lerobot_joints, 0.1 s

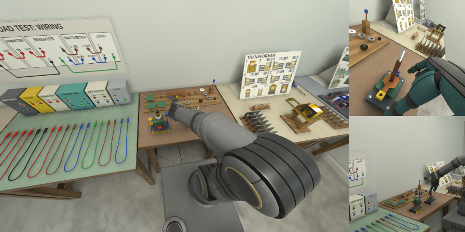R joints -1 -13 18 139 -47 57 145, 375 -20 105, 39 0 -92, -2 -100 0, 57, tips 13 -8 104, 13 87 105, 5 36 62. Torso joints 476. Base. Head -10 52. Camera 13 146 613, 61 -11 -79, -17 -99 0
{"j1.pos": -0.8, "j2.pos": -12.8, "j3.pos": 18.3, "j4.pos": 138.8, "j5.pos": -47.0, "j6.pos": 57.2, "j7.pos": 145.2, "grip.pos": 71, "thumb_x.pos": 12.9, "thumb_y.pos": -8.0, "thumb_z.pos": 104.0, "index_x.pos": 13.1, "index_y.pos": 86.8, "index_z.pos": 104.6, "middle_x.pos": 5.3, "middle_y.pos": 36.1, "middle_z.pos": 62.1, "t1.pos": 475.7, "forward.pos": 0.0, "left.pos": 0.0, "turn_left.pos": 0.0, "pan.pos": -9.9, "tilt.pos": 52.1}

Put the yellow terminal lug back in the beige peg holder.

{"j1.pos": 1.2, "j2.pos": -5.3, "j3.pos": 18.2, "j4.pos": 137.4, "j5.pos": -53.0, "j6.pos": 53.6, "j7.pos": 150.8, "grip.pos": 71, "thumb_x.pos": 13.4, "thumb_y.pos": -8.5, "thumb_z.pos": 104.4, "index_x.pos": 13.1, "index_y.pos": 86.7, "index_z.pos": 105.0, "middle_x.pos": 5.3, "middle_y.pos": 36.1, "middle_z.pos": 62.2, "t1.pos": 475.7, "forward.pos": -0.2, "left.pos": 0.0, "turn_left.pos": 0.0, "pan.pos": -9.9, "tilt.pos": 52.1}
